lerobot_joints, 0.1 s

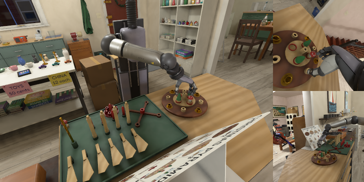R joints 101 11 70 68 -51 -47 -40, 541 129 110, 1 -1 -100, 13 99 0, 54, tips 13 6 105, 18 72 105, 3 73 105, -11 73 102. Torso joints 745. Base. Camera 1015 -211 485, -82 17 -54, 25 97 -7
{"j1.pos": 100.8, "j2.pos": 10.7, "j3.pos": 70.4, "j4.pos": 68.3, "j5.pos": -51.1, "j6.pos": -46.6, "j7.pos": -39.6, "grip.pos": 67, "thumb_x.pos": 12.8, "thumb_y.pos": 5.9, "thumb_z.pos": 104.6, "index_x.pos": 17.9, "index_y.pos": 72.3, "index_z.pos": 105.4, "middle_x.pos": 3.4, "middle_y.pos": 73.1, "middle_z.pos": 105.3, "ring_x.pos": -10.7, "ring_y.pos": 72.9, "ring_z.pos": 102.4, "t1.pos": 744.8, "forward.pos": 0.0, "left.pos": 0.0, "turn_left.pos": 0.0}

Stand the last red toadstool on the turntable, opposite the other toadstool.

{"j1.pos": 105.2, "j2.pos": 23.6, "j3.pos": 69.8, "j4.pos": 77.8, "j5.pos": -50.4, "j6.pos": -48.9, "j7.pos": -40.9, "grip.pos": 68, "thumb_x.pos": 12.8, "thumb_y.pos": 5.8, "thumb_z.pos": 104.7, "index_x.pos": 17.9, "index_y.pos": 72.5, "index_z.pos": 105.4, "middle_x.pos": 3.4, "middle_y.pos": 73.3, "middle_z.pos": 105.0, "ring_x.pos": -10.7, "ring_y.pos": 73.1, "ring_z.pos": 102.4, "t1.pos": 745.0, "forward.pos": 0.0, "left.pos": 0.2, "turn_left.pos": 0.0}
